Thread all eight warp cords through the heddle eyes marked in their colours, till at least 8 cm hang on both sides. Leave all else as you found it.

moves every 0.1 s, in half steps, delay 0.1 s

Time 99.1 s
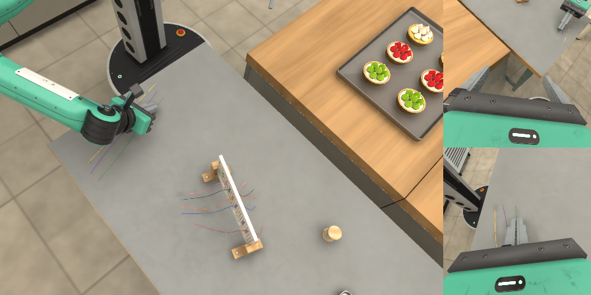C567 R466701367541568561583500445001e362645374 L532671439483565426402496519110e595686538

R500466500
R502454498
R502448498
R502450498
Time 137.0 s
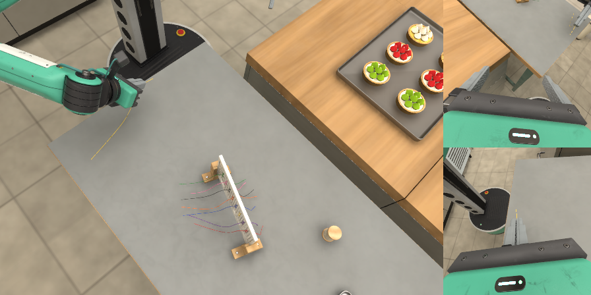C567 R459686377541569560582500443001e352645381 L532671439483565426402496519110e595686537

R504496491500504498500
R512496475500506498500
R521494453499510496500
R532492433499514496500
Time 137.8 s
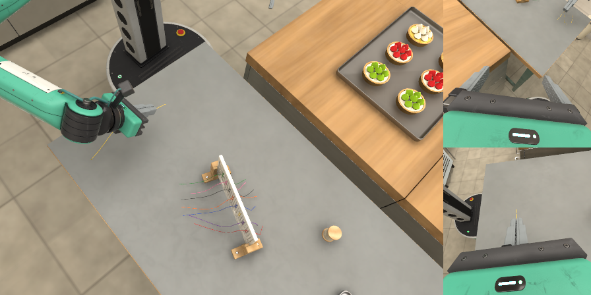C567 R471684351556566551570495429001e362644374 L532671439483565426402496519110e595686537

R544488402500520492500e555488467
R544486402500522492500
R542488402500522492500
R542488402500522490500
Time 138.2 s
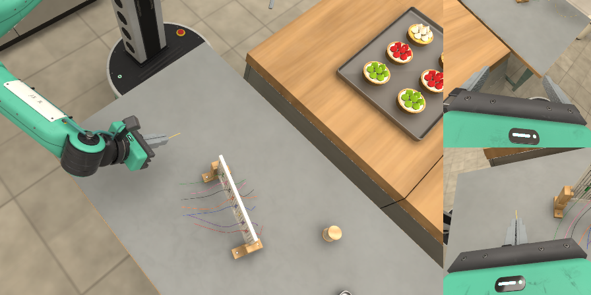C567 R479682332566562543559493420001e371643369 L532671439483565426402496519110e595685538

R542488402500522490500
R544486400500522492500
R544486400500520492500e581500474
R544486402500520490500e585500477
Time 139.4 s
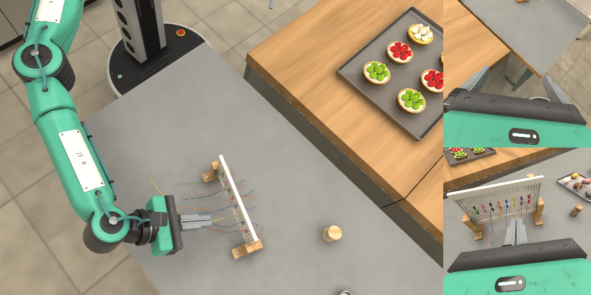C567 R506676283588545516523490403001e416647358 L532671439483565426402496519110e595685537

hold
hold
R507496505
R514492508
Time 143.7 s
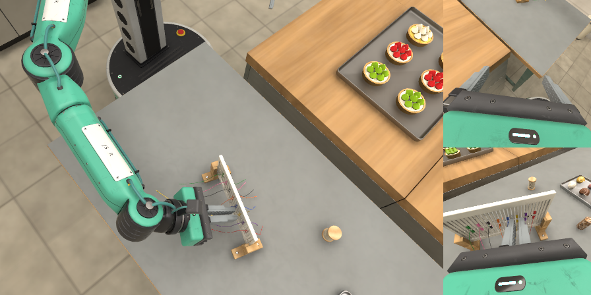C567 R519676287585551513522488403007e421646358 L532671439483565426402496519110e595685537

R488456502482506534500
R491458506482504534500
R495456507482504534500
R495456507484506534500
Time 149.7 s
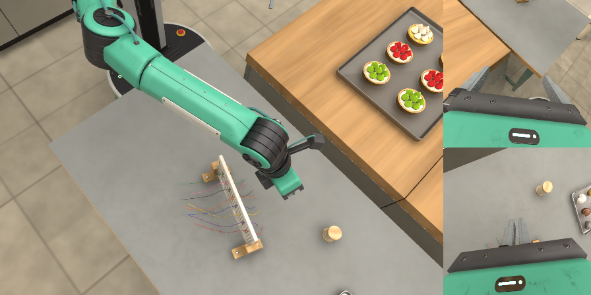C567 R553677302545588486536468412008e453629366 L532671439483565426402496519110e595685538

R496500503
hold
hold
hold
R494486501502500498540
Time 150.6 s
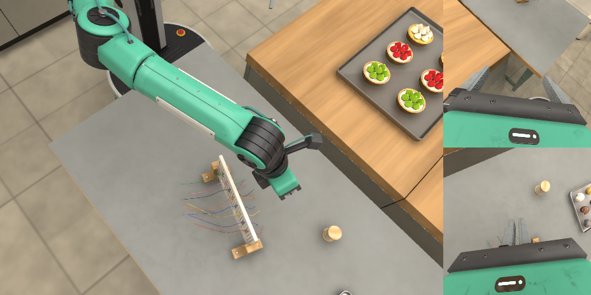C567 R549670301548587489533471410008e448626365 L532671439483565426402496520110e595685537

R458406494516504489540
R460408493517504491540
R467420496515504491540
R477442498511504494535
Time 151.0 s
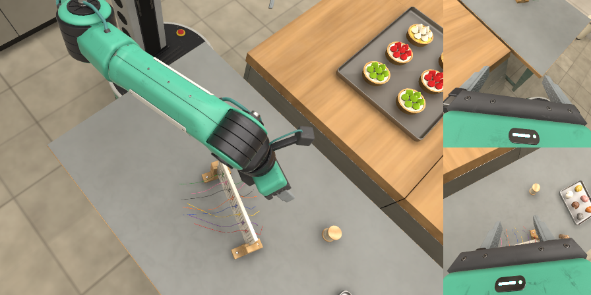C567 R541651299554584498529479406086e445620365 L532671439483565426402496519110e595685538

R484464499507502497500
R492482502
hold
hold
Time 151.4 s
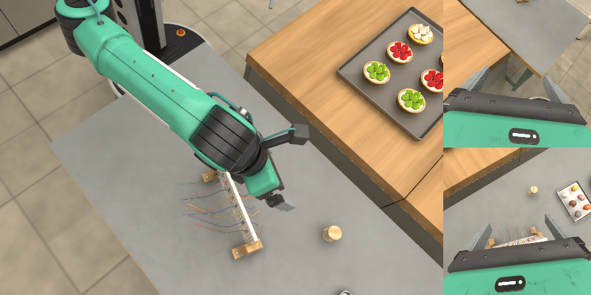C567 R538644299556583501527483405110e446619366 L532671439483565426402496519110e595685538

hold
hold
hold
hold
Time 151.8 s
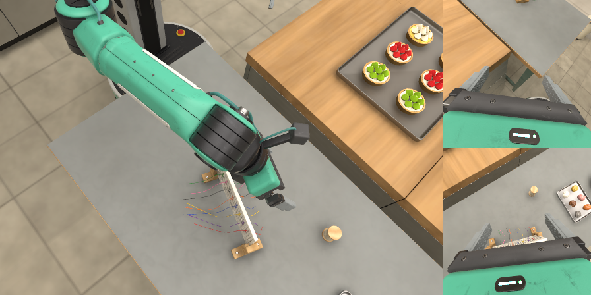C567 R538644299556583501527483405110e446619366 L532671439483565426402496520110e595685537

hold
hold
hold
hold
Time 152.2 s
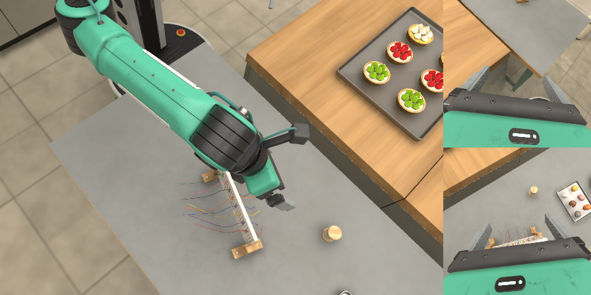C567 R538644299556583501527483405110e446619366 L532671439483565426402496520110e595685537

done
